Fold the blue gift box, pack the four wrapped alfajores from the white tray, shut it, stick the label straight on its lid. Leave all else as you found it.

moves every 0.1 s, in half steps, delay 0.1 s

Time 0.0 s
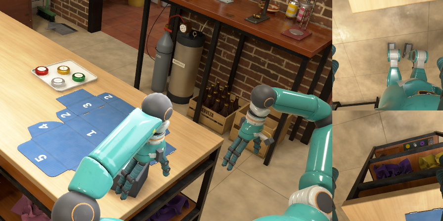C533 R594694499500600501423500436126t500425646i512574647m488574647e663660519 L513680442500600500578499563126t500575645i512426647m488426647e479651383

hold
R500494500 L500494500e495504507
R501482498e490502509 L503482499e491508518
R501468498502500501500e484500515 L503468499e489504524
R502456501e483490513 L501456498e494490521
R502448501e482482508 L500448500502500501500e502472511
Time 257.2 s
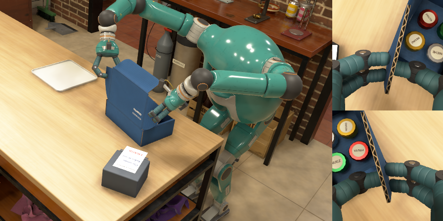C533 R473687588511580441401502484000t500489629i512504629m488508630e489645695 L520687534444581520531499595000t500511629i512496629m488493630e626641534

R519502505502530477500 L507502517521470495500
R520504503502530477500e504486512 L506502519521470495500
R519504500501530479500 L506504519523470496500
R519506500501530479500 L506504519523470496500
R519506500501530479500 L504506518520470497500
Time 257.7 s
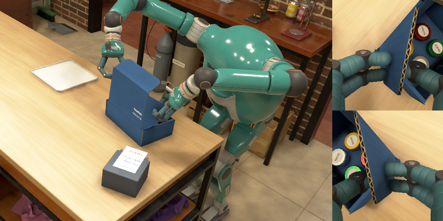C533 R478687589510579439403521512001t500488630i512504629m488508630e490642698 L522688538442579520504479598001t500512630i512496630m488492631e629639534

R519506500502532477500 L504506518520470497500
R520508499500532477500 L503506520522470497500
R520508499499530478500 L501506520522470497500t500493495i500501500m500508495
R520508499499528480500 L501508520522470497500
R518510496496528482500 L500508519520472499500e506484506
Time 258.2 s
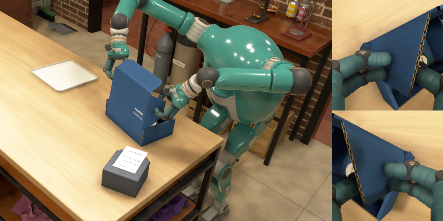C533 R483688589508577437414537535002t500487631i512504629m488508631e490641700 L523689543439577518479463590003t500513631i512495629m488492632e632637534

R518510496495524485500t500508495i500499501m500493496 L500508519514478503500
R517510495495516492500 L500508519509484505500
R517510495494506500500 L498508516502492507500
R515510495491502507500 L496510516494498511500t500491494m500506497
R515516499486500514500e504492512 L503516516488502515500
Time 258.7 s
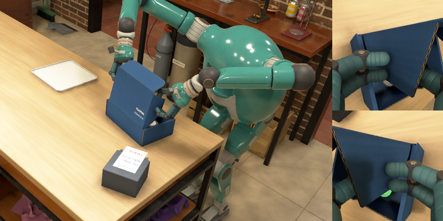C533 R487690588504574432425547547003t500486631i512506629m488508631e491640702 L523690548434574514465453581003t500514631i512494629m488493630e633634536

R517522506482498519500e505490521 L509520516484502520500e522498499
R517524506482498521500e503496520 L509524516484502522500e521506495
R515524505484498522500e498512518 L507524515484504522500e518518492
R513526505484498522500e491532518 L507526515482504519500i500503502m500506498e519536483
R513526505484498522500e488544517 L507528515482504519500
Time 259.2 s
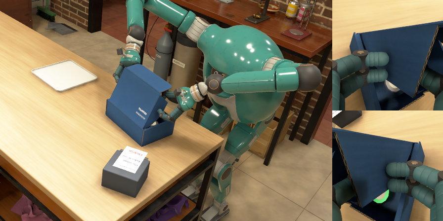C533 R491695590490561422418539541003t500486631i512507629m488507630e491641709 L525695550421561503473460588004t500514631i512493629m488493630e640636534

R510526502481496523500 L503528514482504521500
R510526502480496525500m500496498 L503528514481504523500
R510520502482498519500 L502522511484502520500
R507510498490498511500 L497512508491502512500
hold
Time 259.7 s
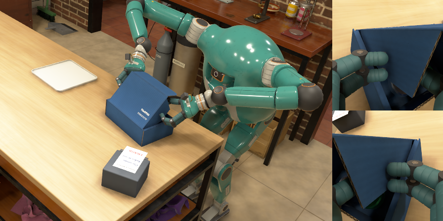C533 R493700591481547414412530536003t500487631i512507629m488507630e489652713 L527700552412547495478470593004t500514631i512492630m488493631e644649530

L496502505
hold
L496502505500504500500e499512497
Lt500490492e504522495
Le502534494
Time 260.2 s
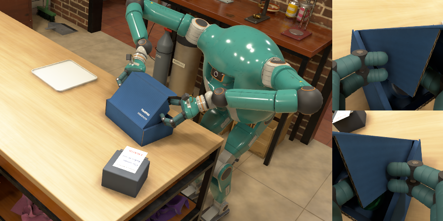C533 R493700592480545413411529535004t500487631i512508630m488507630e488653713 L527700552411545495479470593004t500514631i512492630m488493631e645653529

Le505538493
L494500504500502500500e500542494
Le501542492
Rt500508494m500496499 Le503540497
Le499544497
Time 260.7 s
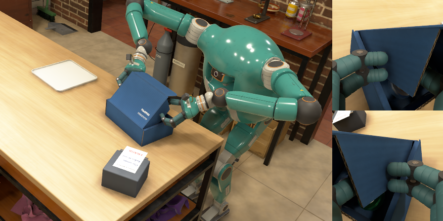C533 R493700592480545413411530535004t500487631i512508630m488507630e488653713 L527700552411546494479470593004t500514631i512492630m488493631e647663527

Le499546497
Le501548498
R502500494 Le503550499
L495500502e497552501
L495502502500502500500e499558502
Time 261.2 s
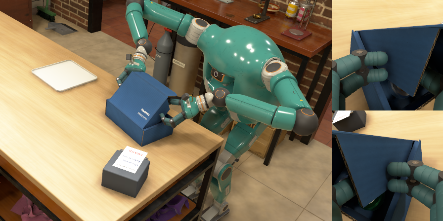C533 R493700591480545413411530535004t500487631i512508630m488507630e488653713 L527700553411546495479471593004t500514631i512492630m488493631e647673527

Le496562505
Le495564507
L497502501500502500500e494568511
Lt500492494i500503501m500504498e491568514
Lt500497498i500501501m500502500
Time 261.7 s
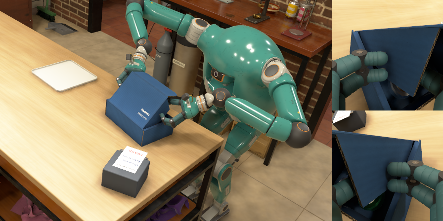C533 R493700592480545413411530535004t500487631i512508630m488507630e488653713 L527701553411546495479471593004t500514631i512492630m488493631e646692530

L496500501500502500500t500501500i500499500m500499500
Rt500509493m500497499 Lt500502500i500498500m500498500
Lt500503499i500497500m500496500
Lt500504499i500496500m500495500
Lt500505499i500491501m500490500
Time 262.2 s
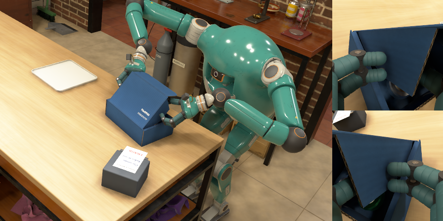C533 R493700591481545413411529535004t500487631i512508630m488507630e488653713 L527700553411545496480470593010t500517631i512489629m488490631e646693530

Lt500502499i500491501m500492500
Li500492501m500493500
Li500498500
Li500501500m500498500
hold
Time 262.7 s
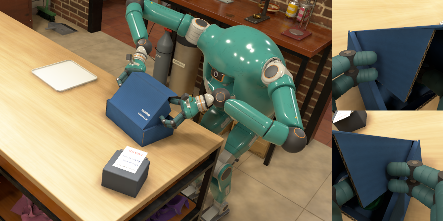C533 R493700591481545413411529535003t500487631i512507630m488507630e488653713 L527700553411546496480471594023t500520630i512480630m488480630e646693530

hold
Lm500501500
L502500501m500502500
L516502514510510502500
L531506531518520502500m500502500
L543504533524526504500i500501500m500502500
L548500526525526503500m500502500
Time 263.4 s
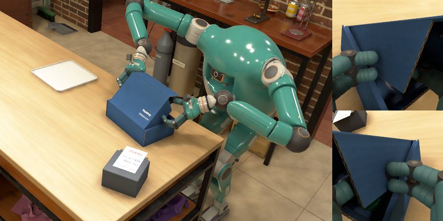C533 R493700591481545413411529535003t500487631i512507630m488507630e488653713 L531701557411545508490462592022t500520630i512481631m488481631e654690530

L555492494525518496500i500502500m500501500e569450504
L565488462523510489500e573450509
L571488439521506484500e569456514
Rm500497500 L568488431519502483500i500499500
L542490454512502490500i500499500
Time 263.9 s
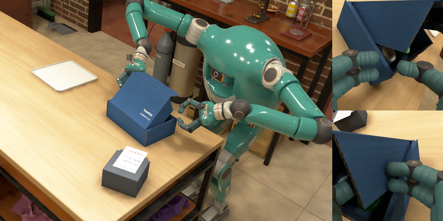C533 R493700591481545413411529534003t500487631i512507630m488507630e488653713 L548699551416547528496444583020t500520630i512483630m488482631e672678533

hold
L500500500501500498500
hold
hold
L504480501492512493500t500503500i500497500m500496500
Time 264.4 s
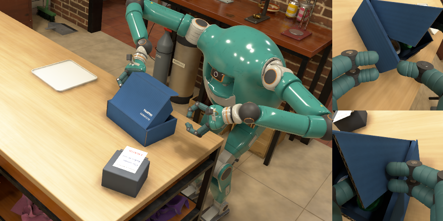C533 R493700591481545413411529535003t500487631i512507630m488507630e488653713 L552698547418549530494442581020t500520630i512482631m488482631e673677533

L508462501482524485500t500511500i500489500m500488500
L508452501478528484500t500512500i500488500m500488500
Ri500496499m500498501 L508454503478530484500
L508454503478530484500i500496500
L506454502479528482500
